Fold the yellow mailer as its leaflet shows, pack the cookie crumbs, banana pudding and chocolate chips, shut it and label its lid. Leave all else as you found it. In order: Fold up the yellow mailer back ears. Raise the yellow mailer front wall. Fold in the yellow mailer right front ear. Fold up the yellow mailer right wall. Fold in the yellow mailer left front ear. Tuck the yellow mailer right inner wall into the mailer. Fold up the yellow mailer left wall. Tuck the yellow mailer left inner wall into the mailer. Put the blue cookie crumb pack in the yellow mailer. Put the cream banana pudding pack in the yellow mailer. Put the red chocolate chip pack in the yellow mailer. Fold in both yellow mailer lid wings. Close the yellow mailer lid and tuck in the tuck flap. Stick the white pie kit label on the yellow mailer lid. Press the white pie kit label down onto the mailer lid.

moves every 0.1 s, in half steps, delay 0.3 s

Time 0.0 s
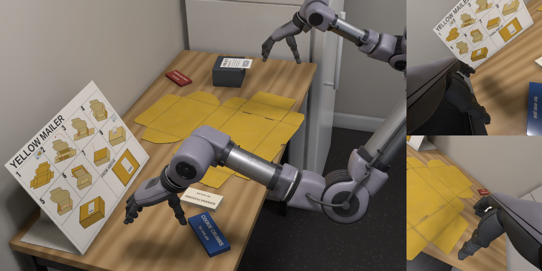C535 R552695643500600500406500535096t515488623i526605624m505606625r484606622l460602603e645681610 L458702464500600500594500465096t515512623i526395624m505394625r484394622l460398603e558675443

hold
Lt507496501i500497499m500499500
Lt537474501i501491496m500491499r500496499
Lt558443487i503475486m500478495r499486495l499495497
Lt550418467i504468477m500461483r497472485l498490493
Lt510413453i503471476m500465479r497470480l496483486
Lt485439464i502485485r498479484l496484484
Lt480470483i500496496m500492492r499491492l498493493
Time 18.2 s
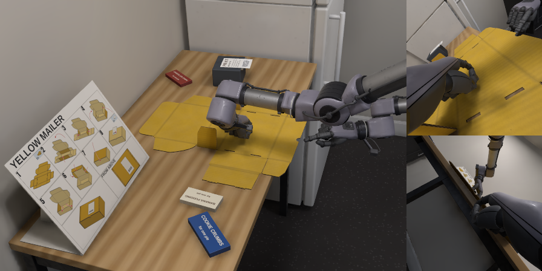C535 R576754597424561521435429471000t533578595i526610622m505540564r489537559l473536555e695697581 L512737581503600507462508408000t532422595i527387620m505459564r489463559l473464555e572673529

R491456509500494500500
R490446511500488500500
R480440518500482500500 Li499514505
R467442524500476500500 Li498515505
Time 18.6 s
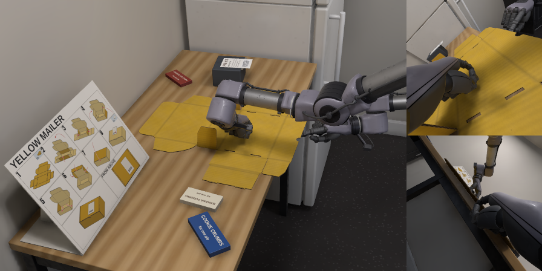C535 R572747600423561519436429469000t533578595i526608622m505540564r489537559l473536555e693697579 L512737581503600508462508408000t532422595i527387620m505459564r489463559l473464555e572673529

R458448528501474497500i500504498
R449452532507474492500
R445460534514476487500i501506498
R444468532517478484500i501509497
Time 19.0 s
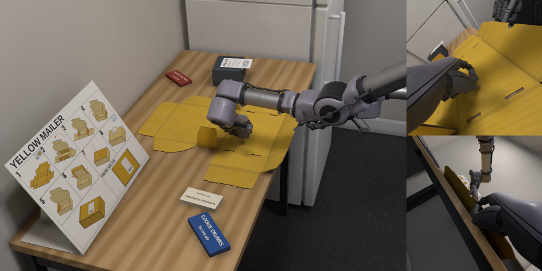C535 R565736604422562506442431457000t533578595i526604623m505540564r489537559l473536555e689699583 L512737582503600508463508407000t532422595i527388621m505459564r489463559l473464555e572673530

R453476528514480478500i501509497
R464480523511480475500i501509496 Li498515504
R471484519509480472500i501507497
R474486516506480469500 Li498516504
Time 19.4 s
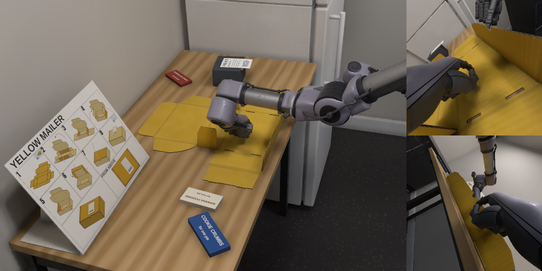C535 R556731610430572500442444440000t533578595i526610621m505540564r489537559l473536555e676703590 L512737582503600508463508407000t532422595i527388621m505459564r489463559l473464555e572673530

R475488513504480470500 L506522493i498517504
R477490513503482468500
R477490513505482467500 Li498518505
R475492509503482468500i500501500
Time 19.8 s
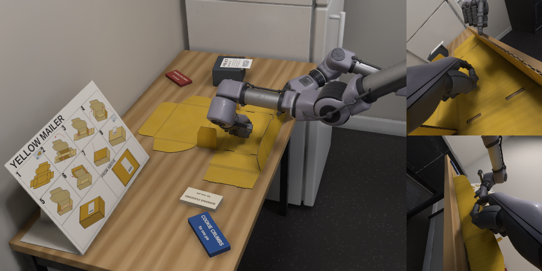C535 R551728613447585494443459429000t533578595i527613620m505540564r489537559l473536555e662703597 L512737582503600508463508407000t532422595i527389620m505459564r489463559l473464555e572673530

R472494511502482466500 Li498518505
R466502513502482466500i500499500
R461510515501482469500i500498501
R470512511500486476500i500497501
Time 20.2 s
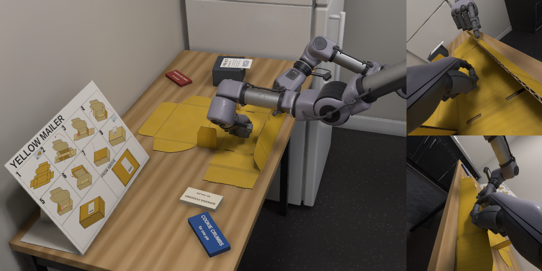C535 R548727615466594491444473421000t533578595i527614620m505540564r489537559l473536555e645700603 L512737582503600508463508407000t532422595i527389621m505459564r489463559l473464555e572673530

R485506505 Li498519505
Ri500496502
R500504500502502499500
Ri500495502
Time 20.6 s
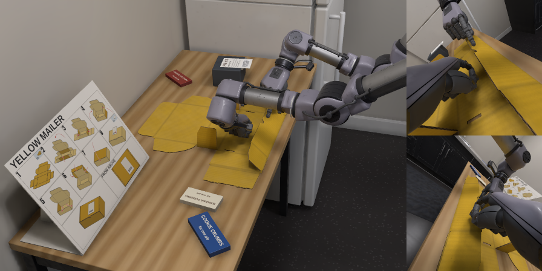C535 R542729617483598489449482416000t533578595i527614620m505540564r489537559l473536555e631694608 L512737582503600508463508407000t532422595i527389621m505459564r489463559l473464555e572673530

Li498519506
hold
Ri499493503 Li498520506
Ri499493503 Li498519505
Ri499492503 Li498518505
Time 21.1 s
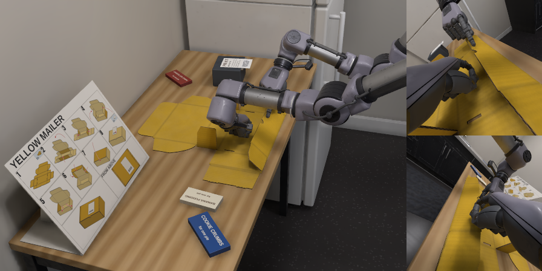C535 R542728617483598489449482416000t533578595i527614620m505540564r489537559l473536555e630694608 L512737582503600508463508407000t532422595i527389621m505459564r489463559l473464555e572673530

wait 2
Ri499492503
Ri499491503 Li498518504
hold
Ri499490503
Ri499490503 Li498519504
Ri499489503
Li498520505
hold
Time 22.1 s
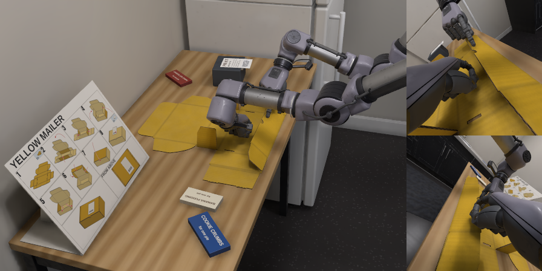C535 R542728617483598489449482416000t533578595i527612620m505540564r489537559l473536555e630694608 L512737582503600508463508407000t532422595i527389621m505459564r489463559l473464555e572673530

Ri499489504 Li498520505
Ri499489504
Ri499488504
Li498521505
hold
hold
Ri499487504 Li498521506
hold
hold
Li498521505
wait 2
Ri499487504
R505506502503502501500
R515502500502508510500
R527498497501512522500
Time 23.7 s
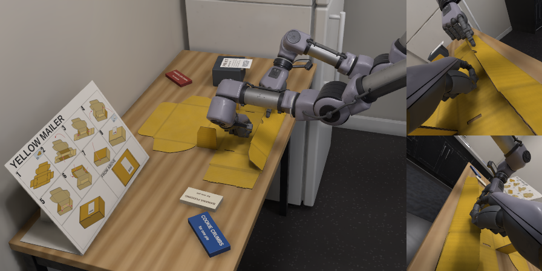C535 R542728617483598489449481416000t533578595i527611621m505540564r489537559l473536555e630694608 L512737582503600508463508407000t532422595i526390622m505459564r489463559l473464555e572673530

R535498491499516527500i499490502
R537500485497518528500i500496500
R536504484497520528500i500499500
R538508483497520528500i500500499
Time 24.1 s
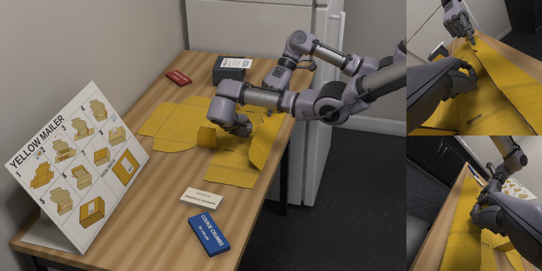C535 R545727617472595490447476419000t533578595i526601624m505540564r489537559l473536555e641699605 L512737582503600508463509408000t532422595i526390622m505459564r489463559l473464555e572673530

R537510481495520528500 Li498520504
R537512479494520527500i500501499
R540516477493520523500i500502500
R540516477493516519500i500504500
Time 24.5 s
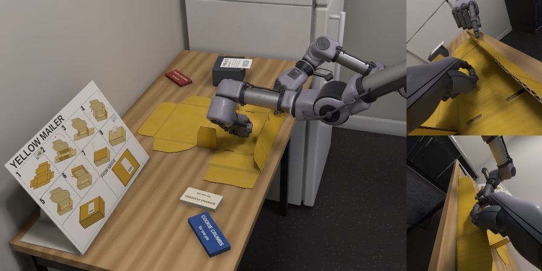C535 R551727614453588493442463427000t533578595i525600624m505540564r489537559l473536555e658703599 L512737582503600508463509407000t532422595i526390622m505459564r489463559l473464555e572673530

R536510484495504502500i501505499
R531502497495490485500i501507498
R528500527495482474500i501506498
R529500555493482470500
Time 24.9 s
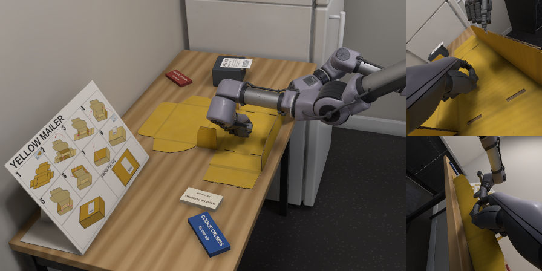C535 R558729610440580496440451437000t533578595i526603623m505540564r489537559l473536555e672703592 L512737582503600508463509407000t532422595i526390621m505459564r489463559l473464555e572673530

R530500572492484468500 Li498520505
R531500574490484469500
R529500570491484471500
R530502572492484468500
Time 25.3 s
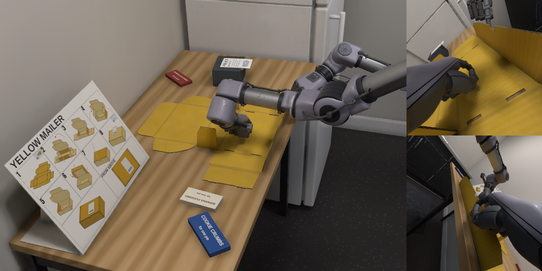C535 R564729617457589487439460432000t533578595i526610621m505540564r489537559l473536555e671703611 L512737582503600508463509407000t532422595i526390621m505459564r489463559l473464555e572673530

R530502572492484468500
R523500571493486470500
R496498563495492480500
R463496550
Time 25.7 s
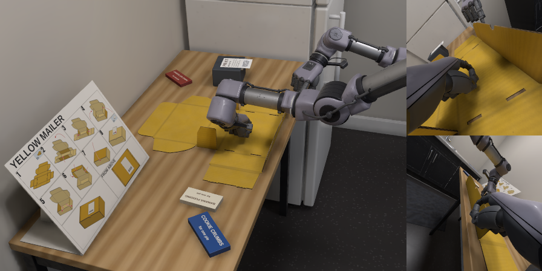C535 R571730632479595478439469427000t533578595i526610621m505540564r489537559l473536555e667697632 L512737582503600508463508407000t532422595i526390621m505459564r489463559l473464555e572673530

R442494533
R436496518
R431498503
R431500487
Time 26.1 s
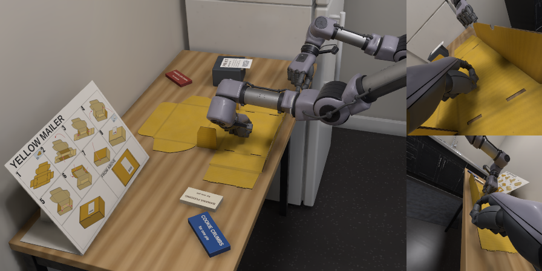C535 R568729644491596474440474425000t533578595i526610621m505540564r489537559l473536555e654692639 L512737582503600508463508407000t532422595i526390621m505459564r489463559l473464555e572673530

R439498471
R447496456
R464494439i500501500
R480492430
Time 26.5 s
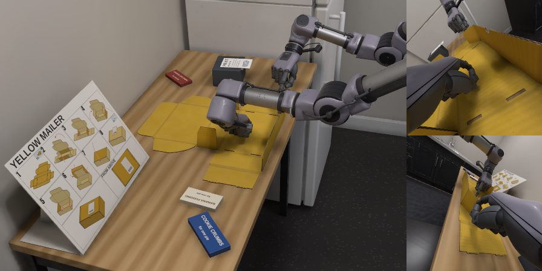C535 R552728644491596474440474424000t533578595i526609621m505540564r489537559l473536555e638689635 L512737582503600508463508407000t532422595i526390621m505459564r489463559l473464555e572673530

R503494429
R518498428i500502500
R533504432i500502500
R538506439i500502499
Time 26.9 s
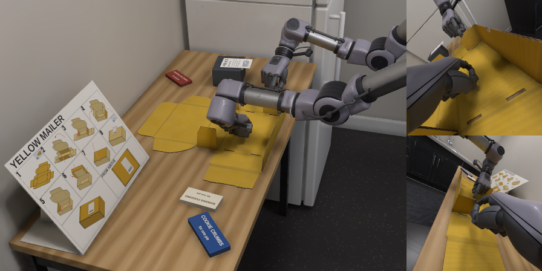C535 R547726632491596474440474424000t533578595i526609622m505540564r489537559l473536555e634692625 L512737582503600508463508408000t532422595i526390621m505459564r489463559l473464555e572673530

R529506463
R513504485
hold
Ri500501500
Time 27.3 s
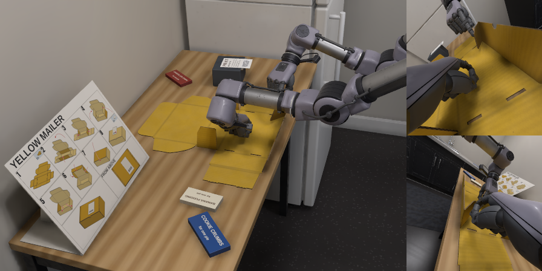C535 R553727619491596475440474425000t533578595i526610622m505540564r489537559l473536555e641697615 L512737582503600508463508407000t532422595i526390621m505459564r489463559l473464555e572673530

hold
hold
hold
hold
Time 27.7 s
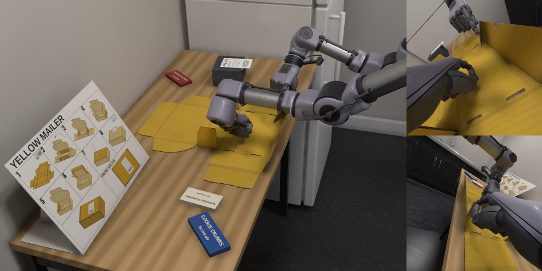C535 R553727619491596474440474425000t533578595i527611621m505540564r489537559l473536555e641697615 L512737582503600508463508407000t532422595i526390621m505459564r489463559l473464555e572673530

Li498520505
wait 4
R505504496
hold
hold
Ri500499500
hold
hold
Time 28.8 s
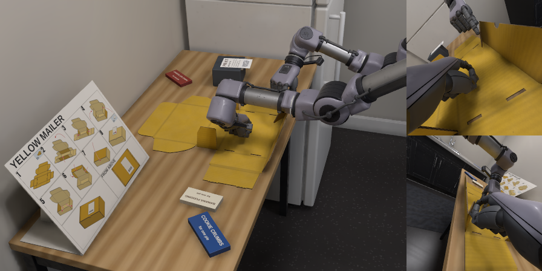C535 R553727619491596474440474425000t533578595i526610621m505540564r489537559l473536555e641698615 L512737582503600508463508407000t532422595i526390621m505459564r489463559l473464555e572673530

Ri500499500
hold
Ri500499500
R502500504
R488494523i500499500
R478488547i500498501
R482484563i500499501 Li498520506
R498480564i500501500
R516472559
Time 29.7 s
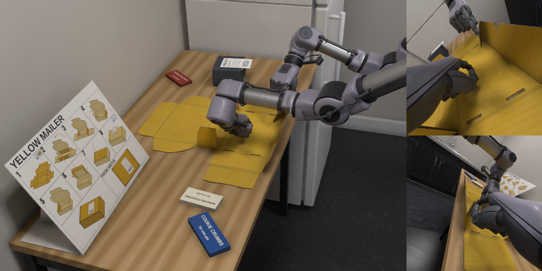C535 R551726623491596474440474425000t533578595i526609621m505540564r489537559l473536555e638695619 L512737582503600508463508407000t532422595i526390621m505459564r489463559l473464555e572673530

R527462549 Li498521505
R534452531
R531450519
R519478537504500498500
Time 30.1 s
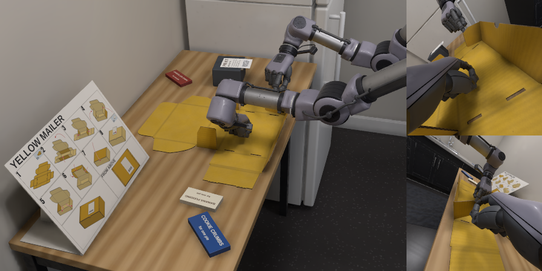C535 R551721635491596474440474425000t533578595i526610621m505540564r489537559l473536555e639692631 L512737582503600508463509408000t532422595i526390622m505459564r489463559l473464555e572673530

R509512568508500499500 Li498520504
R504532586508500499500
R502534587509500500500 Li498519504
R501534585511502500500 Li498518504
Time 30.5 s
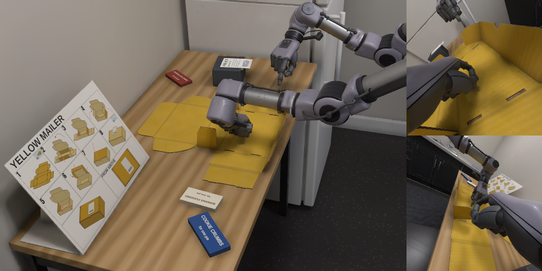C535 R556714643491597476439476424000t533578595i526610621m505540564r489537559l473536555e642689638 L512737582503600508463509407000t532422595i526391622m505459564r489463559l473464555e572673530

R502534587513502499500
R503538584510500498500
R502544578510500498500
R501560561510502498500
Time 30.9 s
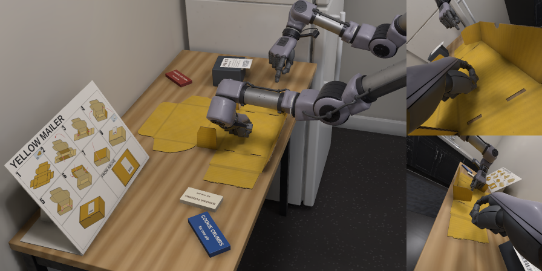C535 R556721662491598483439481423000t533578595i526610621m505540564r489537559l473536555e638683646 L512737582503600508463509407000t532422595i526390622m505459564r489463559l473464555e572673530

R500572539508502499500
R500560515 Li498518504
R499536498
R500520489
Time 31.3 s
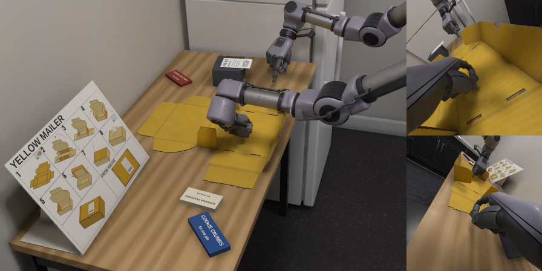C535 R556734678493599489438487422000t533578595i526610621m505540564r489537559l473536555e629675650 L512737582503600508463509408000t532422595i526390621m505459564r489463559l473464555e572673530

R499514483
R497510479
R496506477
R498504481i500501500
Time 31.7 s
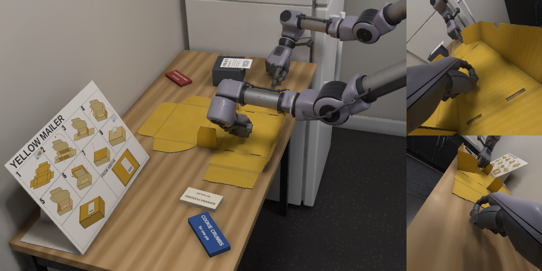C535 R555738677493599490438488422000t533578595i527611621m505540564r489537559l473536555e627674648 L512737582503600508463508407000t532422595i526390621m505459564r489463559l473464555e572673530

R502502484i500503499
R503500488
R504494489500500500500
R503476488495504502500
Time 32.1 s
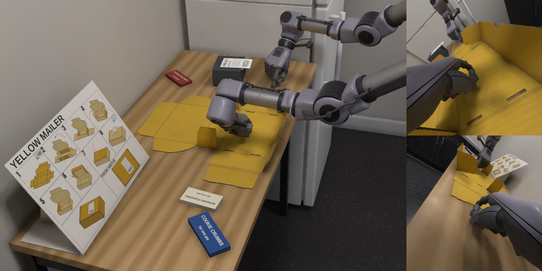C535 R554738675492599490438487423000t533578595i526605623m505540564r489537559l473536555e628676647 L512737582503600508463509408000t532422595i526391621m505459564r489463559l473464555e572673530

R505460482488510503500i501508498
R504458470482516504500
R500462456478518505500i501510497
R494472443481516506500i502515495
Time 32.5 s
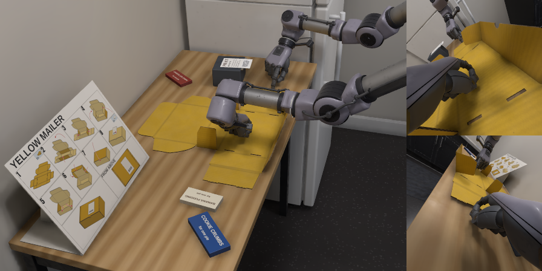C535 R554733674490599487435484425000t533578595i526602624m505540564r489537559l473536555e632678648 L512737582503600508463509408000t532422595i526391621m505459564r489463559l473464555e572673530

R493482440483512506500i502517494
R496492456488508503500
R499496483i501506497 Li498517505
Ri500504498
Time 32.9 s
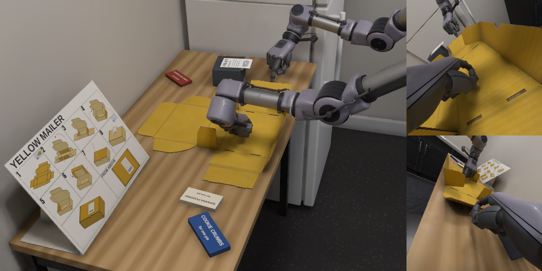C535 R553726666485596478428474435000t533578595i527611621m505540564r489537559l473536555e641684646 L512737582503600508463509408000t532422595i526390621m505459564r489463559l473464555e572673530

Ri500502498
Ri500501499
R504504498i500500499 Li498518505
R502520495i500502499
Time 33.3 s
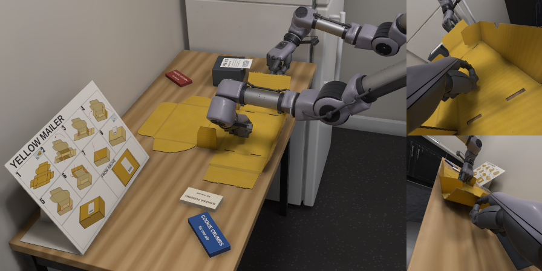C535 R553725662483595475427471438000t533578595i527616619m505540564r489537559l473536555e642685646 L512737582503600508463508407000t532422595i527389621m505459564r489463559l473464555e572673530

R498538490i500501499
R496548486 Li498518505
R498546486i500501500
R500546485i500500501
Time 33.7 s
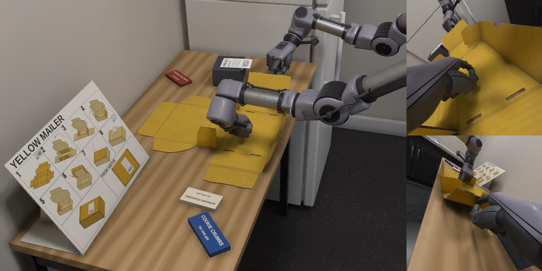C535 R552729662484595474427471438000t533578595i527616618m505540564r489537559l473536555e641685645 L512737582503600508463508407000t532422595i526390621m505459564r489463559l473464555e572673530

R497544484i500498501
R494532476i500496502
R492518468i500495502
R492498468i500495502
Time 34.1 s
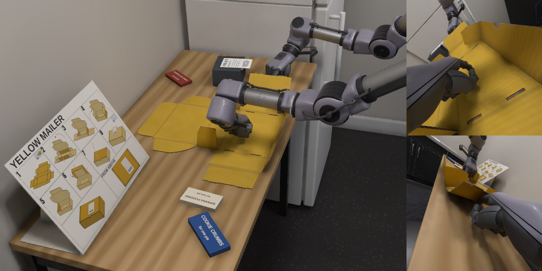C535 R551737659483595474427471438000t533578595i527616619m505540564r489537559l473536555e639686641 L512737582503600508463508407000t532422595i526390621m505459564r489463559l473464555e572673530

R493480475i500496501
R495466478
R496462477 Li498518504
R496464477
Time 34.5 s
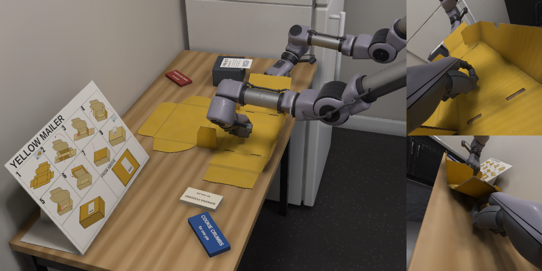C535 R549739654483595475427471438000t533578595i526609622m505540564r489537559l473536555e638688638 L512737582503600508463508407000t532422595i526390621m505459564r489463559l473464555e572673530

R493466475502500499500i500502500
R490470467504500498500 Li498518504
R490474463507498497500i500504499
R490476463516498493500
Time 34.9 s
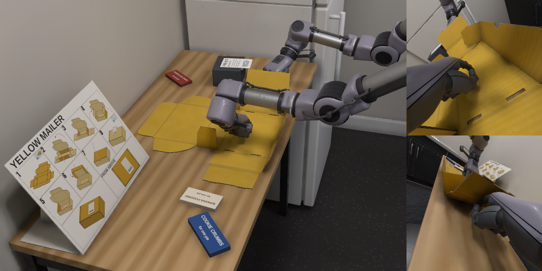C535 R548731650483595475427471438000t533578595i526606622m505540564r489537559l473536555e640690635 L512737582503600508463508407000t532422595i526390621m505459564r489463559l473464555e572673530

R491478465526500490500
R491480467530500489500
R491484471530500489500i500504498 Li498518505
R495490480520500491500
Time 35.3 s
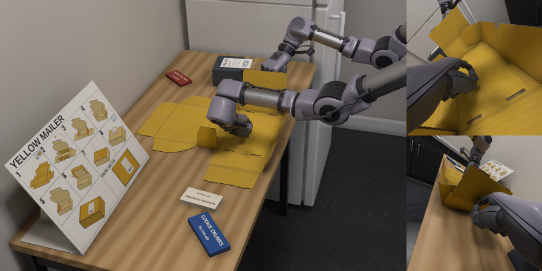C535 R545725643487598484427480435000t533578595i526607623m505540564r489537559l473536555e636692627 L512737582503600508463509407000t532422595i526390621m505459564r489463559l473464555e572673530

R500498491i501505498
hold
Ri501505498
hold
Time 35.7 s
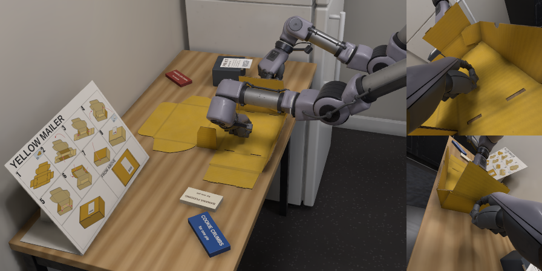C535 R544722639493600500425495434000t533578595i526608622m505540564r489537559l473536555e631693618 L512737582503600508463508407000t532422595i527389621m505459564r489463559l473464555e572673530

hold
hold
hold
hold
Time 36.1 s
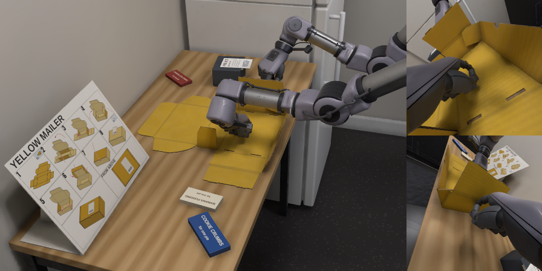C535 R544723639493600501426495433000t533578595i526610621m505540564r489537559l473536555e631693618 L512737582503600508463508407000t532422595i526390621m505459564r489463559l473464555e572673530

R502504499498500501500
R508510512487500506500
R514520527474500510500
R518532540469500510500
R521540546470500511500 Li498519505
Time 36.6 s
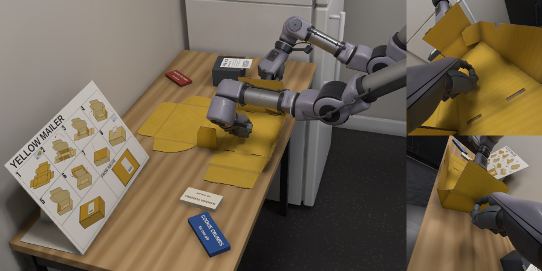C535 R544723640492600497426492433000t533578595i527611621m505540564r489537559l473536555e633693621 L512737582503600508463508407000t532422595i527389621m505459564r489463559l473464555e572673530

R523536551478500510500i500501500
R525528557485500507500i500499500
R524506559i500497501
R524486559
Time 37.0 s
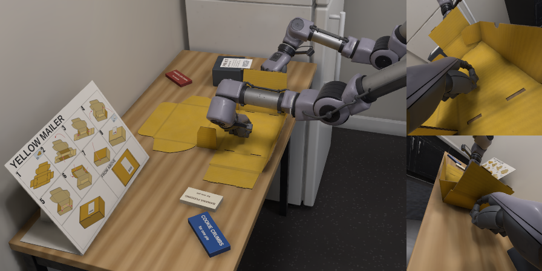C535 R548731650484596477427473437000t533578595i527613620m505540564r489537559l473536555e639690635 L512737582503600508463508407000t532422595i526390621m505459564r489463559l473464555e572673530

R522468554
R520460544
R513472523
R506488508
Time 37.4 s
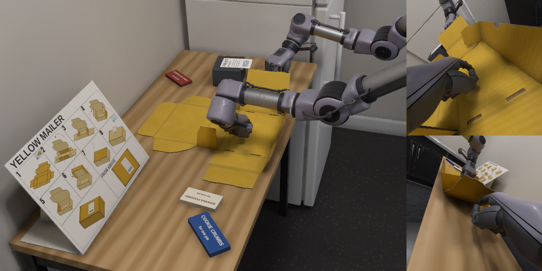C535 R552727662483595475428471437000t533578595i527611621m505540564r489537559l473536555e641685644 L512737582503600508463508407000t532422595i526390621m505459564r489463559l473464555e572673530

R504500498499500498500 Li498519504
hold
hold
R500460500501494502500 L508482488
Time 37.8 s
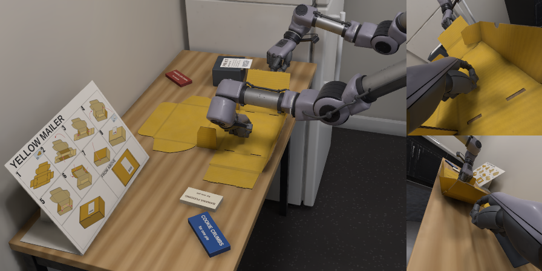C535 R553724664484595475427471438000t533578595i526610621m505540564r489537559l473536555e642684647 L512737582503600508463508407000t532422595i526390621m505459564r489463559l473464555e572673530

R496416502501488502500 L512442483491496504500
R494390505503486501500 L523422474495492502500i499515502
R492396501503486501500 L536430462500490500500i501491499
R495404478501486502500 L556452440504488498500i501486498
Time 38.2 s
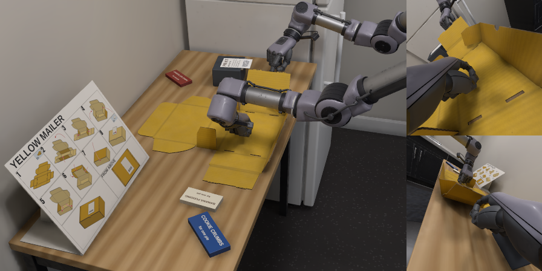C535 R553713664484595475431471434000t533578595i526610621m505540564r489537559l473536555e641682649 L514730580502600506465506407000t532422595i525408625m505459564r489463559l473464555e575676529

R497422453501486502500 L567474426505488498500i501486498
R497450425501486502500 L575484418507488497500i501490497
R497480407501486502500 L572488421507488497500
R498496398501486502500 L576490420507488497500
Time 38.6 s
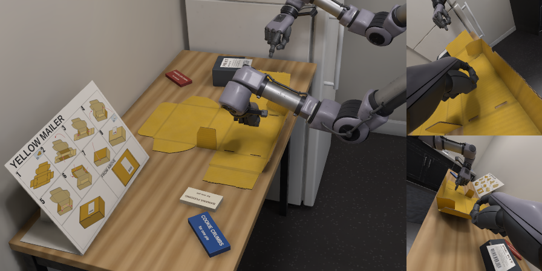C535 R552694659485596475438471427000t533578595i526610621m505540564r489537559l473536555e638678652 L525720568501600509472509404000t532422595i526395624m505459564r489463559l473464555e588689522

R498500398501486502500 L576492420507488497500
R496500399501486502500 L574496421507488497500
R495502397501484502500 L575498418507488497500
R498508398503486501500 L576502420507488497500
